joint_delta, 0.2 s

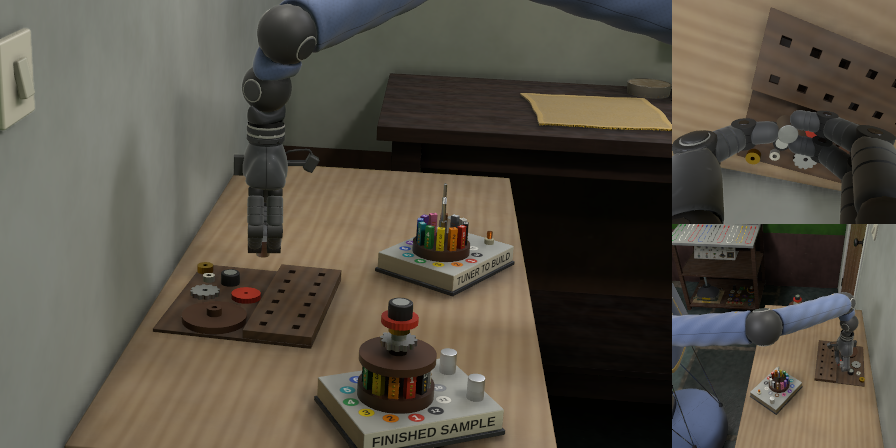R joints 107 16 -120 72 -71 23 48, 942 -95 71, 1 0 -100, -13 99 -1, 10, tips 0 -17 158, 15 16 160, -15 16 160. Torso joints 565. Base. Camera 788 1603 718, 2 -94 -33, -100 -3 4

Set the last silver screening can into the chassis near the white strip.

R537542516580480498528490t500511495i500490495m500490495 T498 B500500500
